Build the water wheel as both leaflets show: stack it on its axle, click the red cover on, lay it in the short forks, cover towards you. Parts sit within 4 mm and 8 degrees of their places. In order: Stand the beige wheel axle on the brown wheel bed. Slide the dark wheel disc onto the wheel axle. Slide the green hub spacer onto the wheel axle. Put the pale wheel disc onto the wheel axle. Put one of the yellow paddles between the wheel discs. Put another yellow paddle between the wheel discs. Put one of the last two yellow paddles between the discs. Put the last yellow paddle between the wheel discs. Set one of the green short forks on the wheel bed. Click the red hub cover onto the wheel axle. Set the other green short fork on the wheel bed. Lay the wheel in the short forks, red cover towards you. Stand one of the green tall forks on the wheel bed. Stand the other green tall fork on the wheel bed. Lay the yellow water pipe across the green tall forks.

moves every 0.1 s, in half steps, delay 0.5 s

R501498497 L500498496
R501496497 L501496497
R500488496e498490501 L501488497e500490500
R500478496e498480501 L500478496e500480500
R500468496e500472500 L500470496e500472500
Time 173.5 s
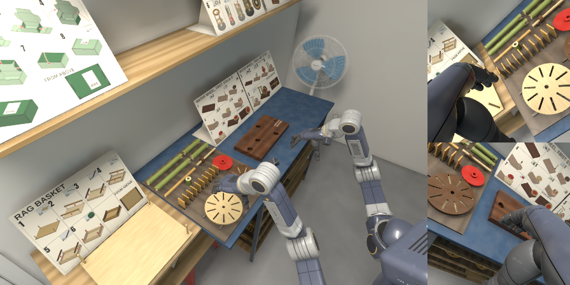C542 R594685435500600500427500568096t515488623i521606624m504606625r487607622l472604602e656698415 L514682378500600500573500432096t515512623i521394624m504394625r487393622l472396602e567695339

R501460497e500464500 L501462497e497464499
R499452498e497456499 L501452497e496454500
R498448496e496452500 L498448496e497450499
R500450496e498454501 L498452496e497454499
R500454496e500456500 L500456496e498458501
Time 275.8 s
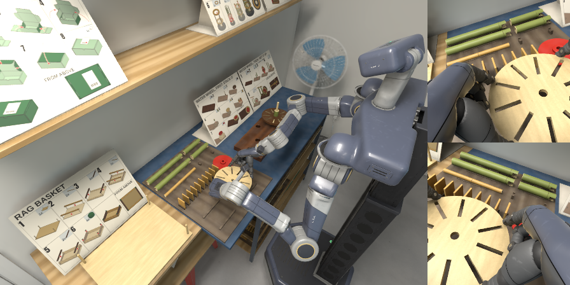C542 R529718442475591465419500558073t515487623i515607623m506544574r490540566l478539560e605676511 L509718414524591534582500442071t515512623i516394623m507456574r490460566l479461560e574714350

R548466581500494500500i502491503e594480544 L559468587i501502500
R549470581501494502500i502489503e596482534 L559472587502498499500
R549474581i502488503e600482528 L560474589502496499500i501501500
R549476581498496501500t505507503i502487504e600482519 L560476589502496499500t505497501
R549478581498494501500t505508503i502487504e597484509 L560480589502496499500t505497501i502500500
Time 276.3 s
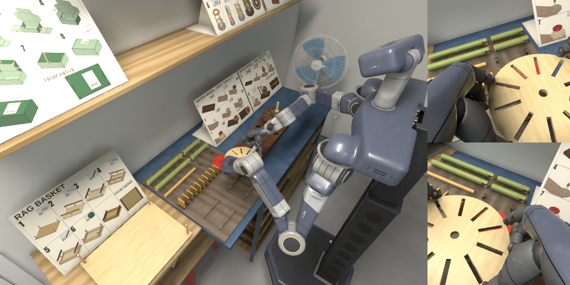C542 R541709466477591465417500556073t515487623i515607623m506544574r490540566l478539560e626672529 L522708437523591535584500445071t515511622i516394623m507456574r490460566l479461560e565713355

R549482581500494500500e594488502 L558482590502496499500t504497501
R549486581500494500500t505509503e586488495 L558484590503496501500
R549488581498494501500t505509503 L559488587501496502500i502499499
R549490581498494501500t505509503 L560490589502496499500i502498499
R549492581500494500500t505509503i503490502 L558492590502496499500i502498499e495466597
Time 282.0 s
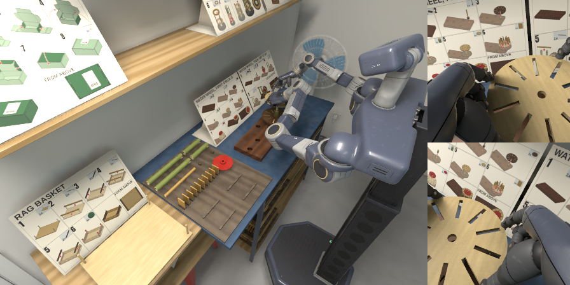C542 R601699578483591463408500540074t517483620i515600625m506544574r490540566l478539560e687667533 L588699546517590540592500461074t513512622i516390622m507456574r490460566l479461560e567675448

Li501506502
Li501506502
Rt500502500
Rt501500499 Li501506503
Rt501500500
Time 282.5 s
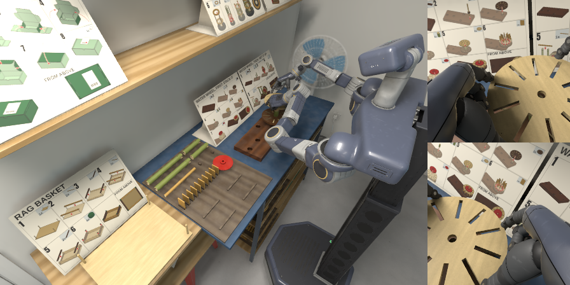C542 R600701578485592464408500538074t515483621i515600625m506544574r490540566l478539560e686667533 L588702545518589542593499462073t513512622i515391622m507456574r490460566l479461560e567678447

Li501507503
Ri503492502 Lt506495501
hold
Ri503492502 Li501507502
hold
hold
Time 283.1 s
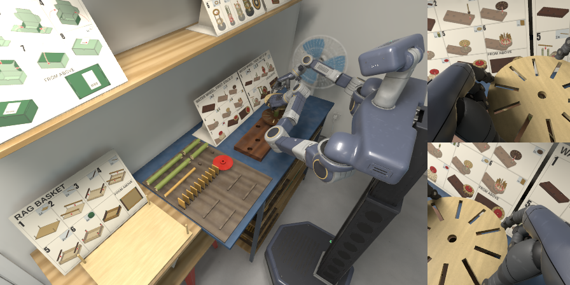C542 R600701577485592464408500538074t514483620i515600625m506544574r490540566l478539560e686668533 L588702545518589542593499462074t513513622i515393623m507456574r490460566l479461560e567678447

Rt502501500 Li502506502
hold
hold
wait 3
Li502506502
hold
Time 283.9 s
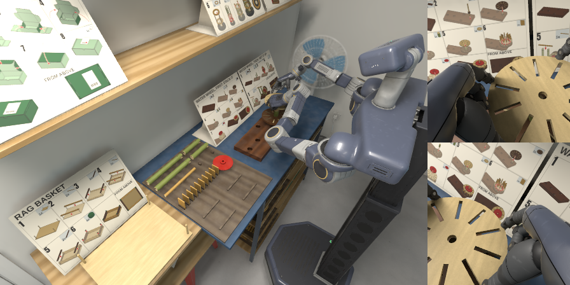C542 R600701578485592464408500538074t514483619i515599625m506544574r490540566l478539560e686668533 L588702545518589542593499463072t513513622i515395624m507456574r490460566l479461560e567678447

hold
R498500487500500500500 L496500502502502499500i502507502
R498504487501502497500t502501501 L492504502502504499500i503508502
R497510488 L494508501i503509502
R497516488i504492502e499504498 L496514502i502509502
R498524487e499508498 L499522503502500499500i502509503
R499534489t500502501 L499530503i501508502
R502544490t499503502 L496540502i498494499
R502550490t499503503 L496546502i498490497e502510495
R501542493i500496501 L499538498t505497501i498490497e503508496
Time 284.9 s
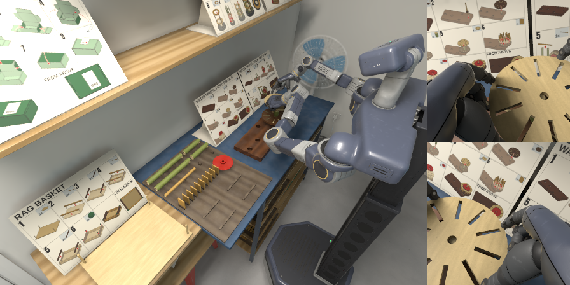C542 R600702577485593465409501540074t515483620i515599625m506544574r490540566l478539560e687668533 L587703545519589542592499461071t513513622i516397624m507456574r490460566l479461560e566679446

R500530491i501499500 L499524498
R500522491i499501500 L499518498t502499500
R501512497i497511498 L498514496t498503500
R501504497i497512497 Lt497504500
Ri498510497 L501500497t497503500
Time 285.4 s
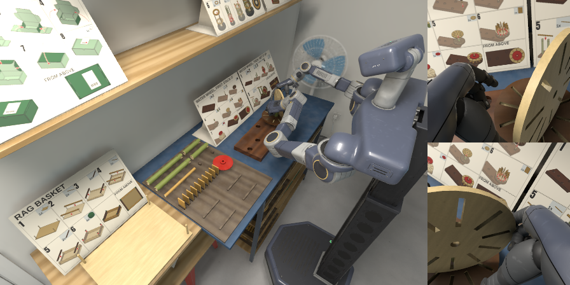C542 R600712577485592465408501540067t515487622i519593627m506544574r490540566l478539560e686672532 L587713546519589542592499460067t515510622i516399625m507456574r490460566l479461560e566682444

hold
hold
hold
hold
R498498496 L499498494
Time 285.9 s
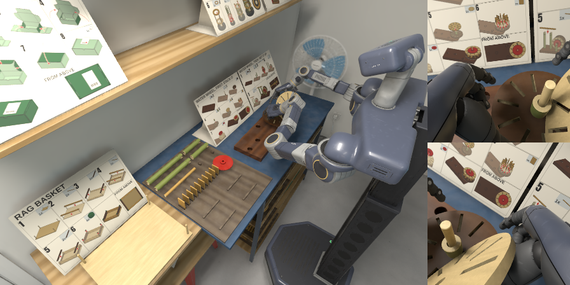C542 R600718576486592464408501539070t515487623i516601625m506544574r490540566l478539560e686675531 L587718546519589542592499461070t517511623i515395624m507456574r490460566l479461560e567684443

R497498495
L497500495
hold
hold
hold
Rt500501500
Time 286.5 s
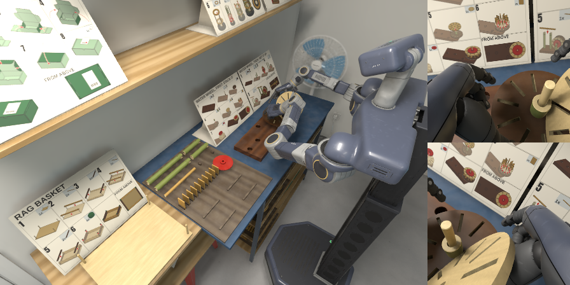C542 R600717576486592464408501539072t515487623i516606624m506544574r490540566l478539560e686675531 L587718546519589542592499461071t515512623i515395624m507456574r490460566l479461560e567684443

hold
hold
Rt500499500
hold
hold
Rt500501500
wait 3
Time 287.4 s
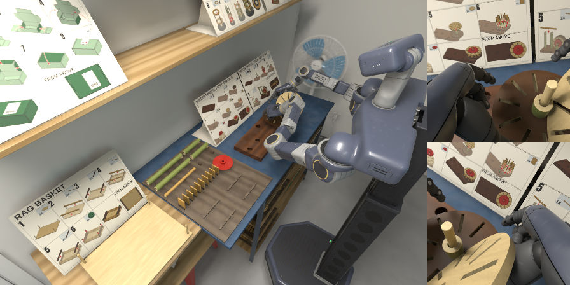C542 R599718576486592464408501539072t515488623i516606624m506544574r490540566l478539560e686675531 L586718546519589542592499461071t515512623i515395624m507456574r490460566l479461560e567685443

hold
hold
hold
hold
hold
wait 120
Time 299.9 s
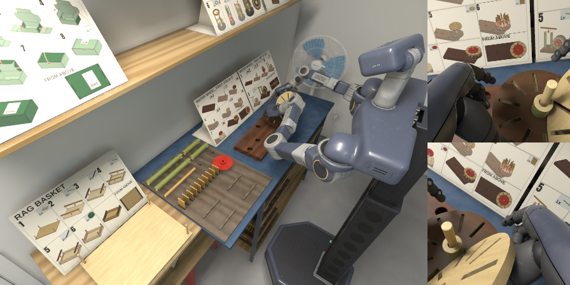C542 R599718576486592464408501539072t515488623i516606624m506544574r490540566l478539560e686675531 L587718546519589542592499461071t515512623i515395623m507456574r490460566l479461560e567685443

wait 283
L498490486
L496482473
L496472460
L496466449499502503500
L502470448496508511500
L511476457494512516500
L520484473492516521500e494484505
R501498497 L526492485491520527500
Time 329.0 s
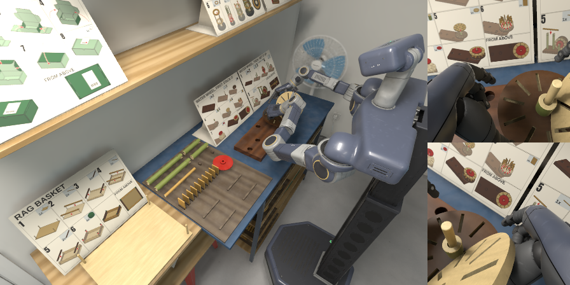C542 R599718576486592464408501539072t515488623i516606624m506544574r490540566l478539560e686675531 L586716542519588543592499461071t515512623i515395623m507456574r490460566l479461560e565685442

L528498489490520529500
L528500489490520529500
L528500489491520528500
L528500489491520527500
L528500489491520527500
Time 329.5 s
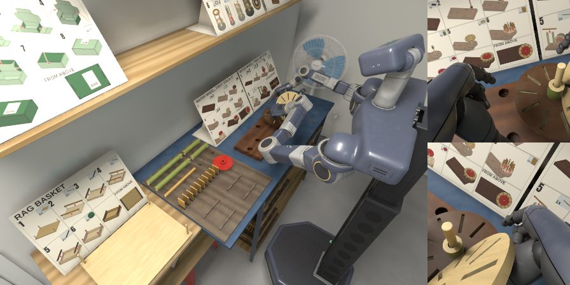C542 R599717576486592464408501539072t515488623i516606624m506544574r490540566l478539560e686675531 L588709532510592537587510451071t515512623i515395623m507456574r490460566l479461560e560686439

L528500489491520528500
L530500488491520528500
L530500488489520528500e515480517
L528500489489520528500e515478517
L528500489491520528500
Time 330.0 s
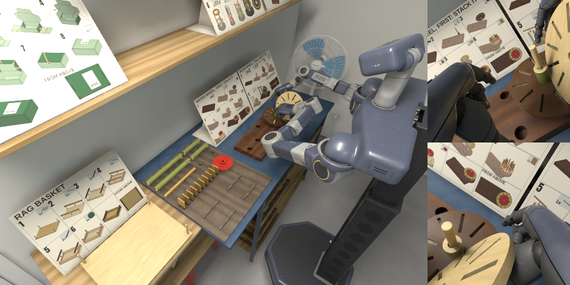C542 R599717576486592464408501539072t515488623i516606624m506544574r490540566l478539560e686675531 L595710529490596527570526434071t515512623i515395623m507456574r490460566l479461560e563682443

L528500489491520528500
L527502487491520528500
L527502487491520527500
L529502486491520527500
L529502486491520528500
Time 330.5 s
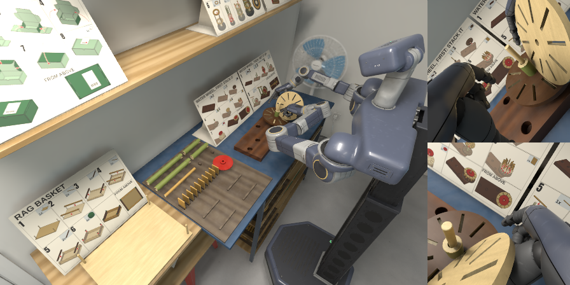C542 R599717576486592464408501539072t515488623i516606624m506544574r490540566l478539560e686675531 L602710527469593522547535419071t515512623i515395623m507456574r490460566l479461560e566677447

L527502487491520528500
L528502489491520527500
L527502487491520527500e521482512
L527502487490520529500
L527502487490520529500
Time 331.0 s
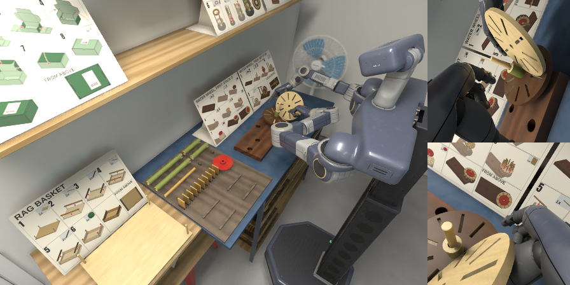C542 R599717576486592464408501539072t515488623i516606624m506544574r490540566l478539560e686675531 L610711524449583522520536409071t515512623i515395623m507456574r490460566l479461560e571674450

L526504485491520527500
L526502485491520527500
L526502490491520528500
L525502492491520528500
L524500495491518524500
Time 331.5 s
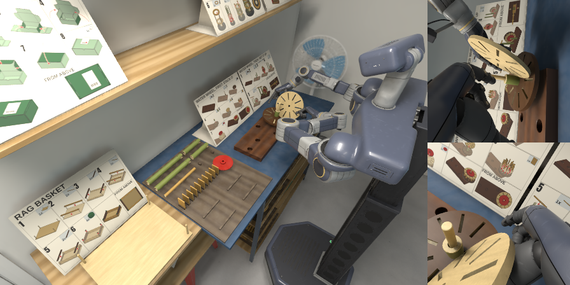C542 R599717576486592464408501539072t515488623i516606624m506544574r490540566l478539560e686675531 L617711522432569526492529404071t515512623i515395623m507456574r490460566l479461560e577670453

L522500500492516521500
L520500504492516521500
L519498507492516521500e520486506
L520498508494516520500e520484506
L519496511494514520500
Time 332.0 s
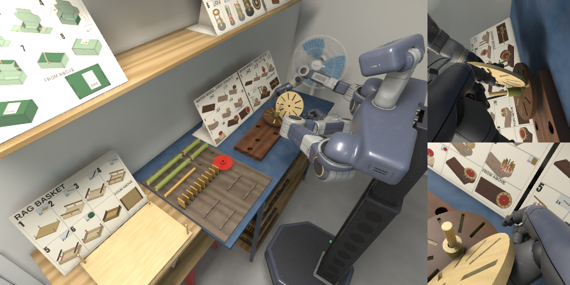C542 R599717576486592464408501539072t515488623i516606624m506544574r490540566l478539560e686675531 L623711520422552534468514406071t515512623i515395623m507456574r490460566l479461560e582668455

L519498511492514521500
L519498511492516521500
L520498510493516519500
L518496509493516519500
L518496509492516521500
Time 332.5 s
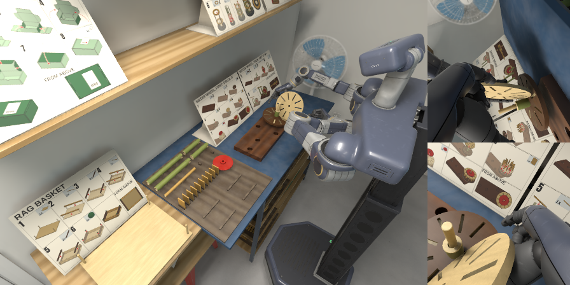C542 R599717576486592464408501539072t515488623i516606624m506544574r490540566l478539560e686675531 L629711523418538543453499412071t515512623i515395623m507456574r490460566l479461560e587664456

L519498511492514521500
L519498511494514520500
L519498511494516520500
L518498509492516521500
L515496508493514519500
